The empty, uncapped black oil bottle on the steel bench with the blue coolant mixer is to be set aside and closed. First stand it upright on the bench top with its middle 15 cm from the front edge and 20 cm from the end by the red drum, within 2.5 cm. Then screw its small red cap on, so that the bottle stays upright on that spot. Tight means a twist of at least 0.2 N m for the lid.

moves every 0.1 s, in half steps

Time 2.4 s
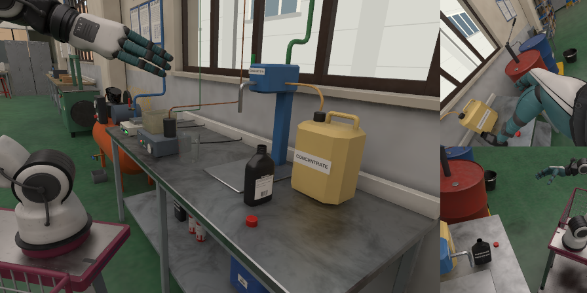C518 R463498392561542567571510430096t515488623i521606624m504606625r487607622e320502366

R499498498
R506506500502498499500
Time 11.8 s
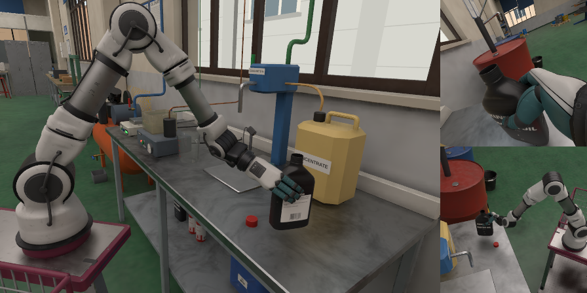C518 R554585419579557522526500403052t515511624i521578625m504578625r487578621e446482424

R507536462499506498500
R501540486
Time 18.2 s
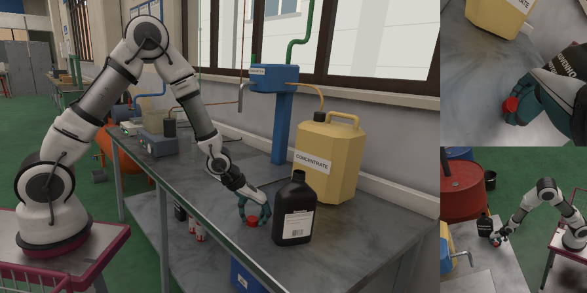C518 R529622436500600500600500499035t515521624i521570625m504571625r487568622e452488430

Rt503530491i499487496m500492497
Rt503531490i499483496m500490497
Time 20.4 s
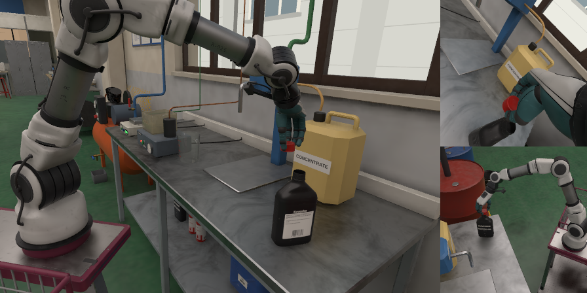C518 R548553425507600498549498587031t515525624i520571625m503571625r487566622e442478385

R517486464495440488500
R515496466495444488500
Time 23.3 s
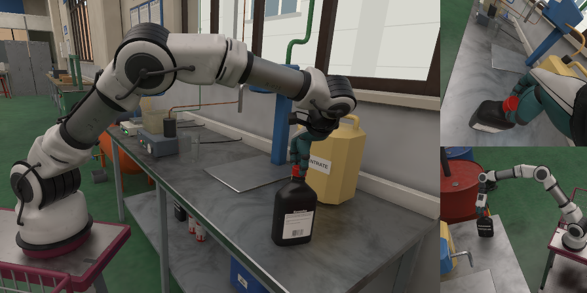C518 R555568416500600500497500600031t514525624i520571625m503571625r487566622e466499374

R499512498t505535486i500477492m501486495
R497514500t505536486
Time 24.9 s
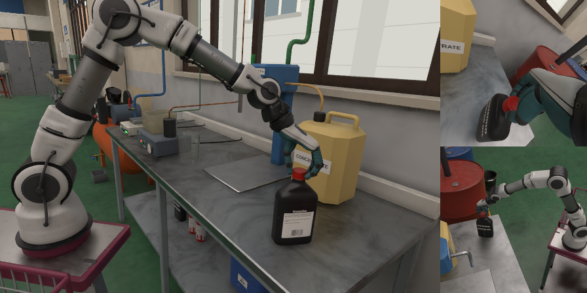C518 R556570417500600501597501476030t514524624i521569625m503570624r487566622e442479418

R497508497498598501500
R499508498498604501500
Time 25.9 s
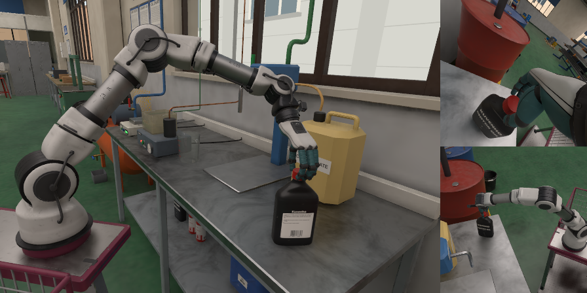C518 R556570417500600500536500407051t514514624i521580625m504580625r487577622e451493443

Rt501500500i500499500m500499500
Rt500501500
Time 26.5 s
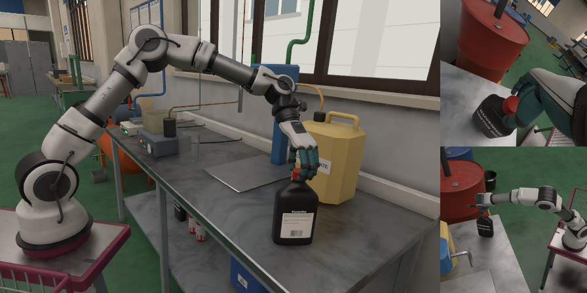C518 R556570417500600500536500407050t515514624i521580625m504579625r487580622e451493442

R502494499500470500500
R497496500500428500500
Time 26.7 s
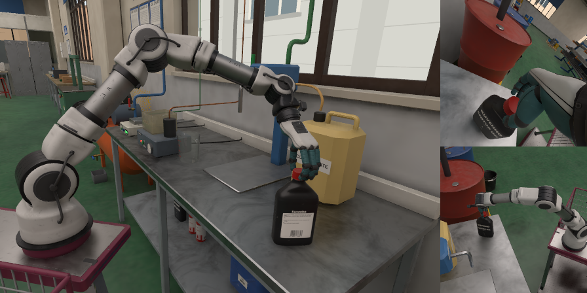C518 R557570417499600500544500410050t515514624i521580625m504579625r487580622e450491441

R493496501502404499500
R493496501502398499500
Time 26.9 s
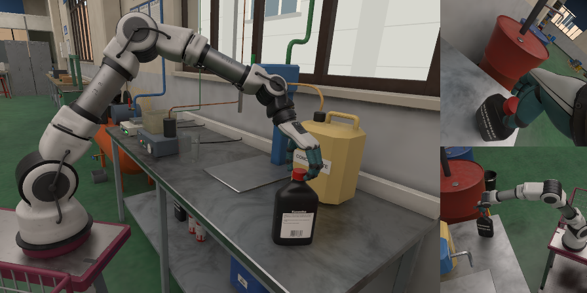C518 R557570417499600500572501431050t515514624i521580625m504579625r487580622e445485434

R494496500502406499500
R494494500502418499500
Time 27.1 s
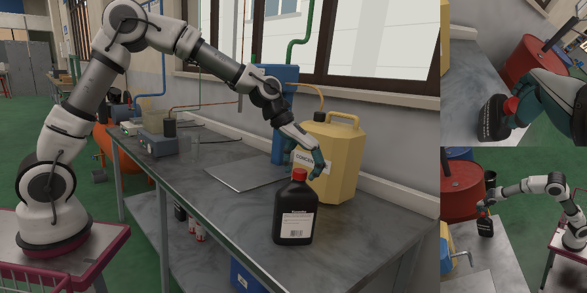C518 R556570417499600500592501461050t515514624i521580625m504579625r487580622e442480423

R493494501502426499500
R493494498502426499500e502490404
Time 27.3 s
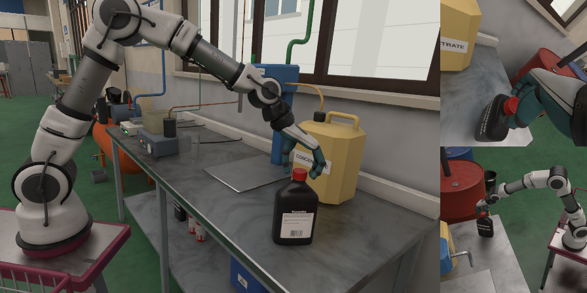C518 R556570417499600499599501487050t515514624i521580625m504579625r487580622e442478413

R495494497502428499500e510500413
R496496498502428499500e518508416
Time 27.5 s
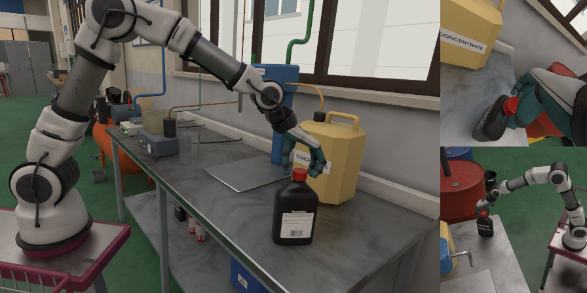C518 R556570417499600499599501514050t515514624i521580625m504579625r487580622e442477404

R495496497503424500500e525516410
R495494497503420500500
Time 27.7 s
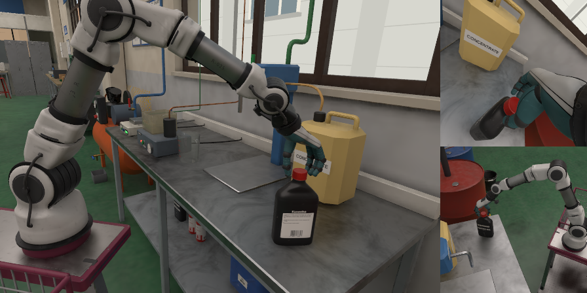C518 R555570417499600498591501541050t515514624i521580625m504579625r487580622e445479395

R496494495504414499500t500505500i500495500m500495500r500495500
R496496495504404499500
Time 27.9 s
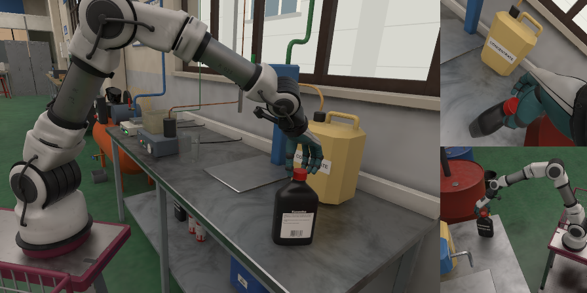C518 R555570417500600498579501561050t515514624i521579625m504579625r487580622e449482385

R496496495503398500500t500505500i500495500m500496500r500495500
R496496495501398502500t500504500i500496500m500496500r500495500
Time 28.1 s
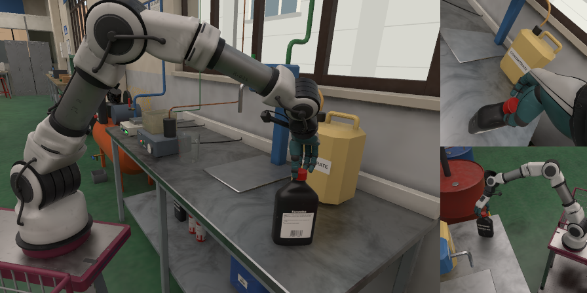C518 R555570417501600499552501586042t515518624i521575625m504575625r487576622e456489378

R496496493501420502500t500504500i500496500m500496500r500495500
R496498493501462502500t500504500i500496500m500496500r500495500
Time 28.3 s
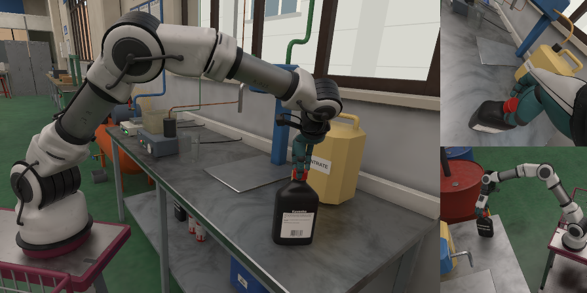C518 R555570417501600499513501599036t515521624i521572625m504572625r487572622e463495375

R495496497501490502500t500499500i500496500m501500500r500495500
R497496500i500496500m500501500r500495500
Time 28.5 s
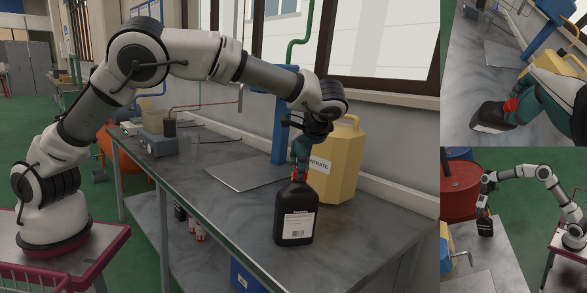C518 R555570416500600499509501600035t515521625i521570625m504572625r487569622e464496374

Ri500496500r500495500
Ri500496500r500495500
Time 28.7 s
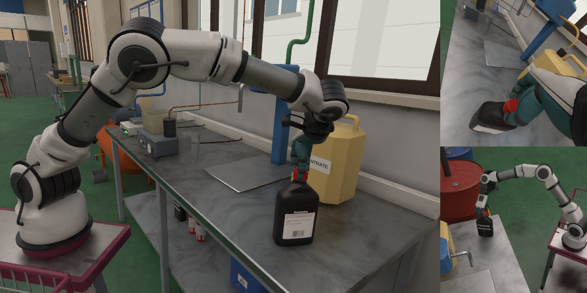C518 R555570416500600500509500600036t515519624i521568625m504572625r487566622e464497374

R496500498i500496500r500494500
R496510498t500507499i500498500m500498500r500501500
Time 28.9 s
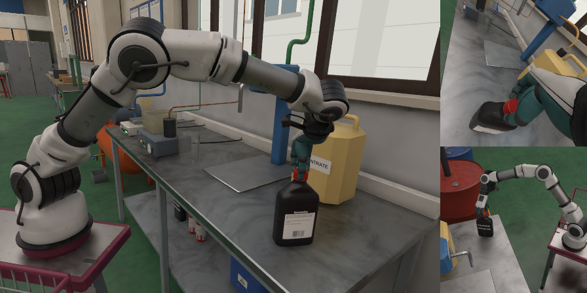C518 R555570416500600500509500600035t515519624i521566625m504572625r487563622e464497374

R497512500500522500500t501518496i499494498m500495499
R500504500500560500500t501521495i499492497
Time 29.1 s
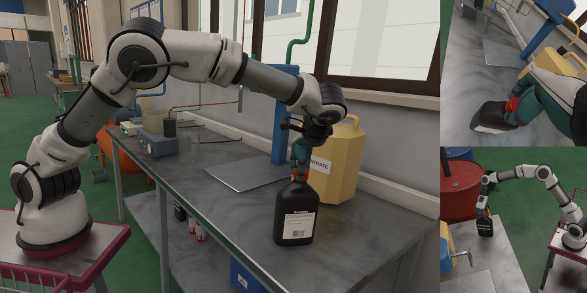C518 R555572417500600500515500599031t515522624i521565625m504571625r487564622e463496375

R498500501500586500500t502521494i499489496m501494498
R498498501500594500500t503524493i499486495m501492497
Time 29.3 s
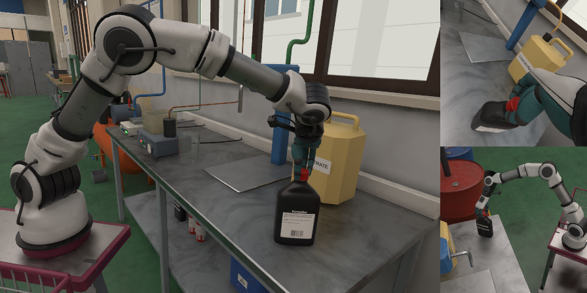C518 R555572417499600500537500593030t515524623i521565625m503572625r487565622e457489378

R498498501499596498500t504527492i499484495m501491497r501496499
R500498500499594498500t504530490i499482494m500490497r501495498
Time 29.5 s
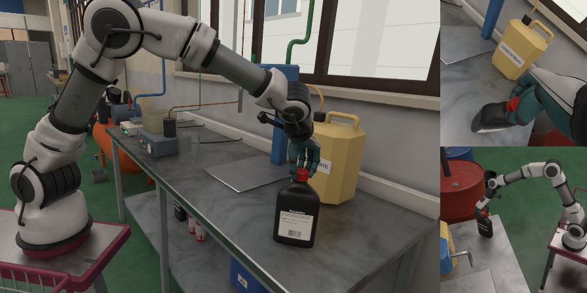C518 R555572417499600500573501568029t515524624i521565625m504571625r487564622e450483385

R500498500499588498500t505536486i499479492m500488496
R500498500499578498500r500497499
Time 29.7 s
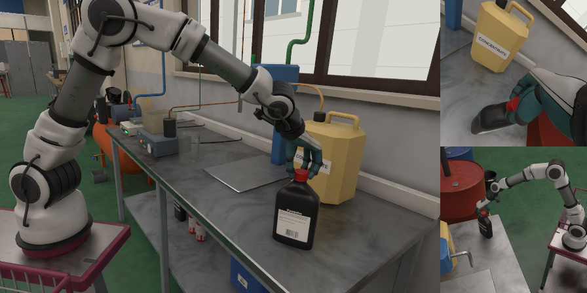C518 R556572417499600500591501540028t515525624i520564625m504571625r488563621e446479395

R500498500499572498500t504538485i500477492m501486496r500495499e480488588
R500498500499568498500e488496581
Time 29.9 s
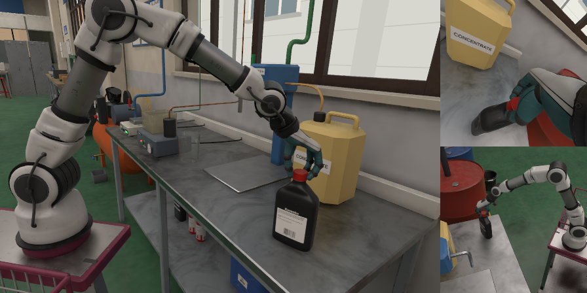C518 R556572417499600501599501515028t515525624i520564625m504570625r487563621e444478404

R500498500499568498500e494504585
R500498500499568498500e499512591
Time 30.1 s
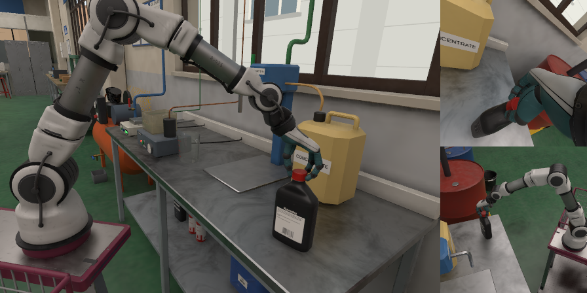C518 R556572417499600501600501496027t516525624i522563625m504570625r487563621e442478412

R499498498497546500500t504538484i498480491r501494498
R497498500497520500500
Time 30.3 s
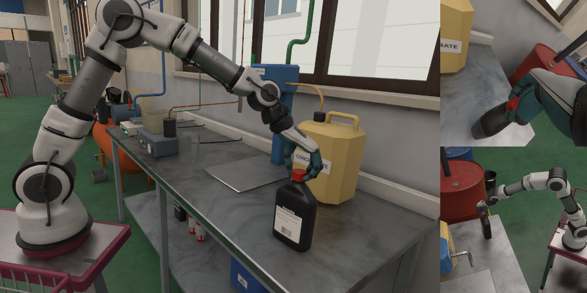C518 R556572417500600501596501471026t516525624i523562625m504570625r487562621e442479419

hold
R499496498
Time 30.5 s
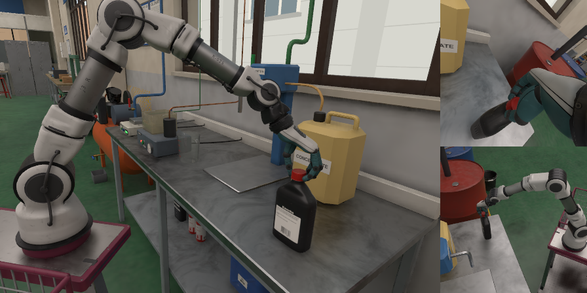C518 R556572417500600500595500468026t516525624i524562624m504570625r487562621e442479421

R499498498
R499502498500512500500
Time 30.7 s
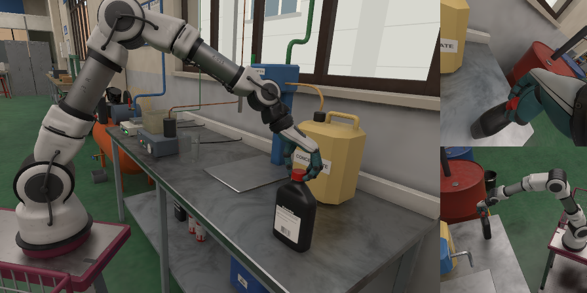C518 R556572417500600500595500469026t516525624i524562624m504570625r487562621e442479421

R499508498500528500500
R498512501500538500500
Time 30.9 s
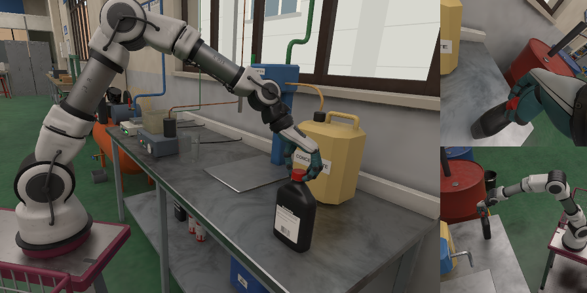C518 R557572417500600501591500460026t516525624i524561624m504570625r487562621e443481425

R498514501500540500500
R500516503498540501500
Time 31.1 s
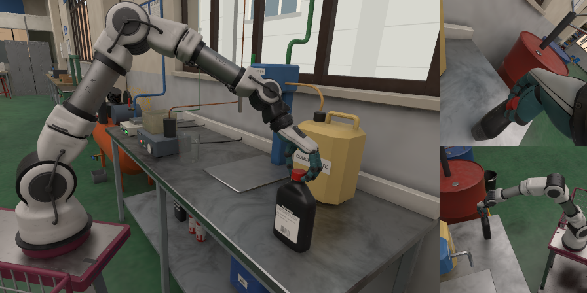C518 R557572417500600501584500446026t516525624i524561624m504570625r487562621e444483430

R498518501498540501500
R498518501498540501500
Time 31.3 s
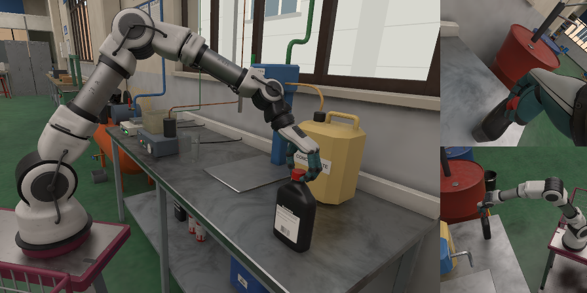C518 R557573417500600500575500434025t516525624i524561624m504570625r487562621e445485435

R498518501500540500500t503538484i497482493m500488496r501495499
R498518501500540500500
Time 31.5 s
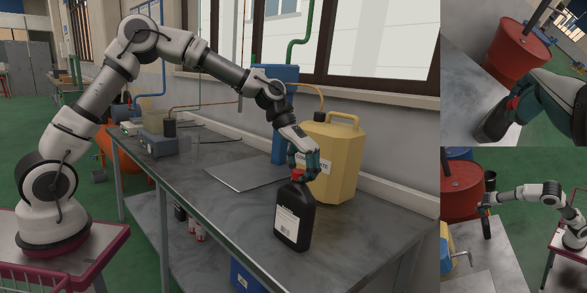C518 R557573417500600500568500427025t516525624i524561624m504570625r487562621e447488439

R498520501500540500500
R498520501498540501500
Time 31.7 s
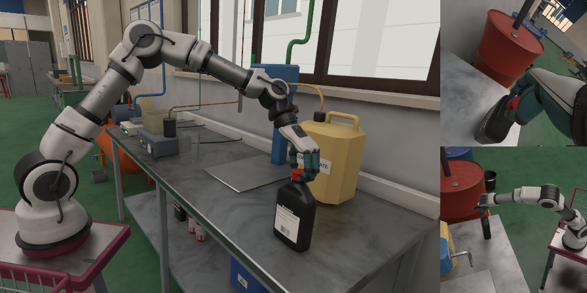C518 R558573417501600500553500415025t516526624i523562624m503571625r487562621e449491442

R497518500500540503500
R497518500501526502500
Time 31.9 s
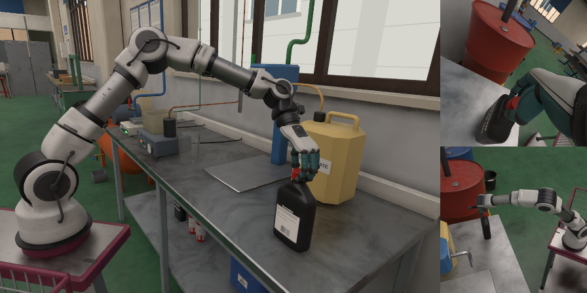C518 R558573416500600500540500408025t517526624i523562624m503571625r487563622e452495445

R497518503
hold
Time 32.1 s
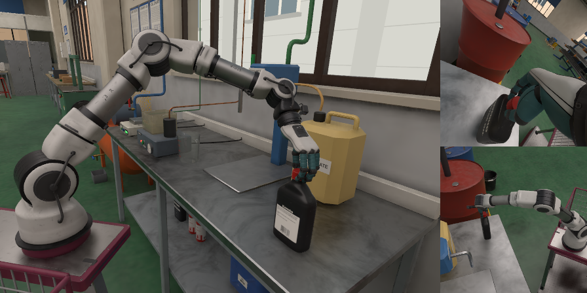C518 R558573416500600500536500407025t517526624i523562624m503571625r487563622e453496446

hold
R496518501501508502500
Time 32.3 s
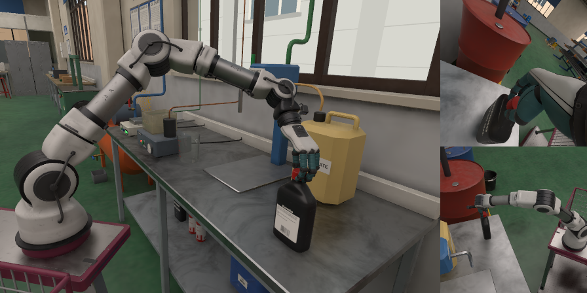C518 R558573416500600500536500407025t517526624i523562624m503571625r487563622e453496446

R496520501501522502500
R497520500500534500500
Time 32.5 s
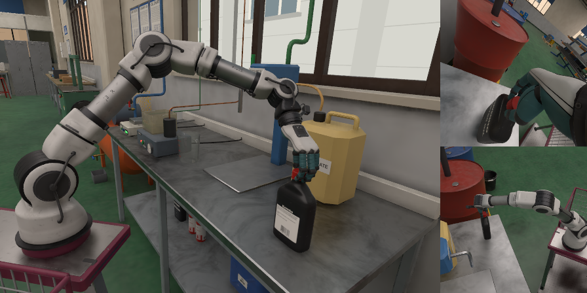C518 R558573416500600500530500404025t517526624i523562624m503571625r487563622e454497446

R497520500500540500500
R497520500501540502500
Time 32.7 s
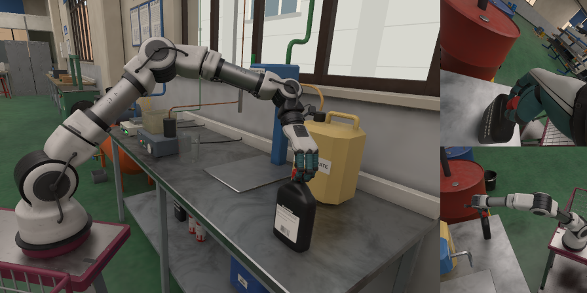C518 R558573416501600499516499401025t516526624i523562624m503571625r487563622e457501448

R497520500501540502500
R496520501501534502500
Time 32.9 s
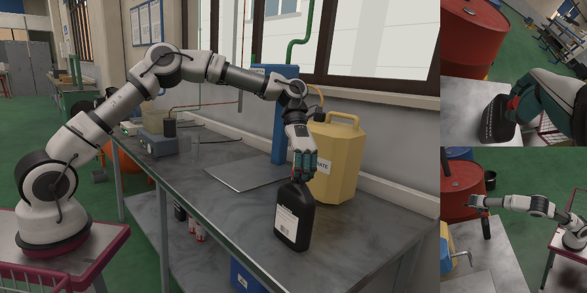C518 R558573416500600500501500400026t515526623i523562624m503571625r487563622e461505448

R496520501501520502500
hold
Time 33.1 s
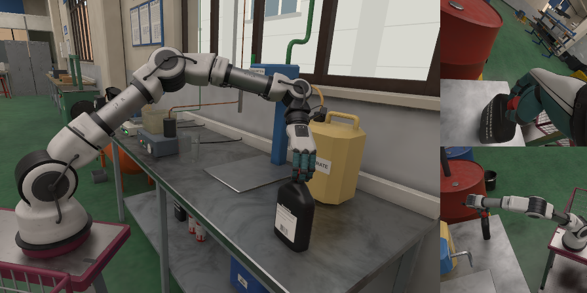C518 R558573416500600500493500400026t515526623i523562624m503572625r487564622e463507448

hold
R498520501500506500500
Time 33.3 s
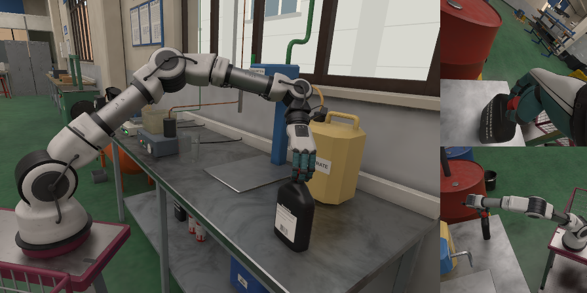C518 R558573416500600500493500400026t514526623i523562624m503572625r487564622e463507448

R497520500500518500500
R496520498502530499500
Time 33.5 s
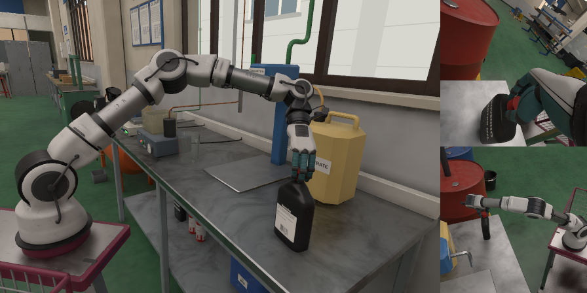C518 R558573416500600499489499401025t514526623i523561624m503572625r487564622e464508448

R497522497503534500500
R497522497501534502500
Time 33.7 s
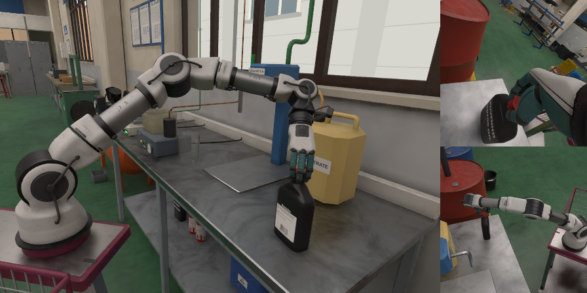C518 R558573415501600500478500402026t513526623i523561624m503572625r487565622e467511447

R496520498500536500500
R496520498500536500500
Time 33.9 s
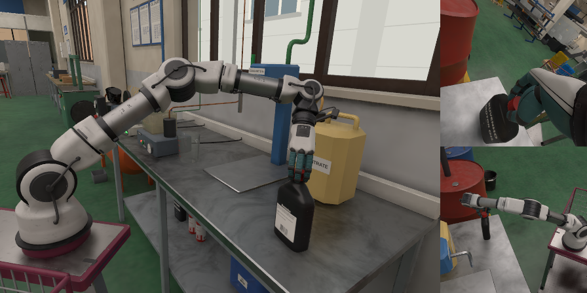C518 R558573415500600500467500406026t512526623i523560624m503572625r487566622e470514446

R496522498501536502500
R496522498503530500500
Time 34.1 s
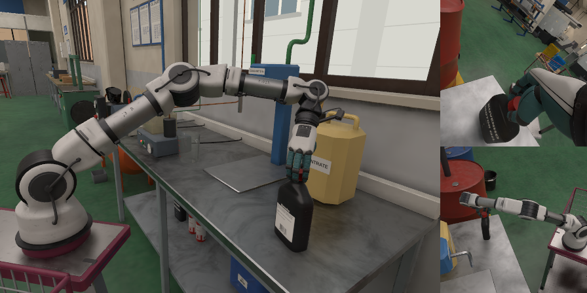C518 R558573415500600499452499412025t510526623i523560624m504572625r487566622e473517444

R497520500502518499500i497483493r501492497
hold
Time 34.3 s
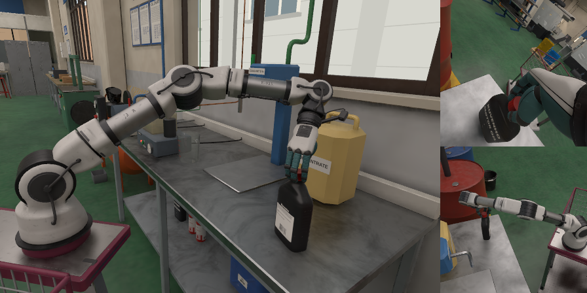C518 R558573415500600500446500416025t509526623i523559624m504573625r487567622e475518443

hold
R497496500500500500500t509533488i498486494m501487497r501494498
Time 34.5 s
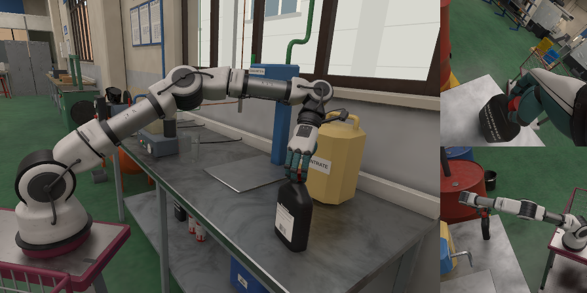C518 R558573414500600500446500416025t509526623i523559624m504573625r487567622e475519443

R496498501501502502500t504514497i499494498m500495499r500497500
Rt498499500i500500499m500501500r500501500
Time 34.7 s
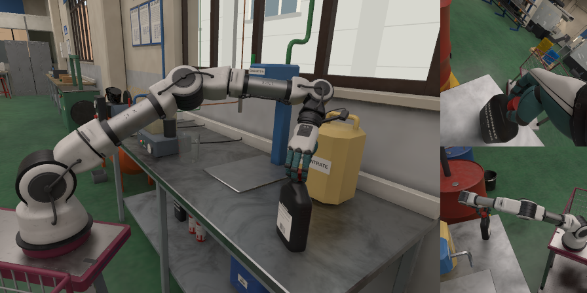C518 R558572415500600500446500416026t512526623i523561624m504572625r487566622e475519443

Rt497497500i500501500m500503500r500504500
R497500500t497496499i500503500m500505500r500506500
